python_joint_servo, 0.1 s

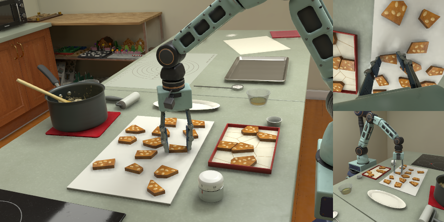R joints -13 22 -14 106 7 52 60, 495 15 36, 1 0 -100, 90 44 1, 55. Torso joints 322. Base. Camera 130 945 574, 36 -85 -39, -93 -36 -8
arm.servo_j([-0.233, 0.391, -0.245, 1.851, 0.119, 0.905, 1.049])
arm.gripper.move(0.055)
torso.move(0.322)
base.move(0.000, 0.000, 0.000)

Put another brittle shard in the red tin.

arm.servo_j([-0.232, 0.393, -0.245, 1.845, 0.120, 0.913, 1.051])
arm.gripper.move(0.051)
